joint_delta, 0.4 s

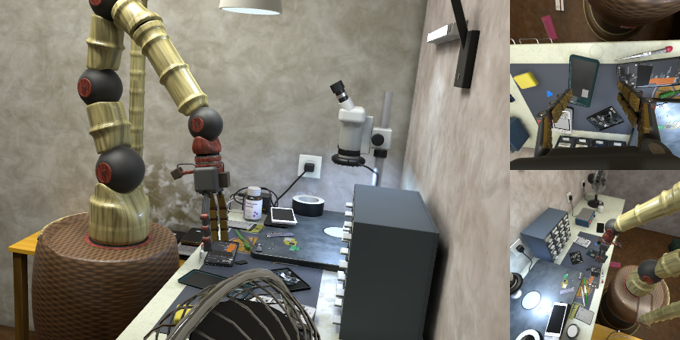R joints 14 -20 19 140 -6 31 -15, 336 -89 89, 17 -10 -98, -8 99 -11, 95. Torso joints 25. Camera 698 -1161 519, -24 95 -22, 96 26 8

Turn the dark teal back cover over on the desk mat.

R628577502423640521407500
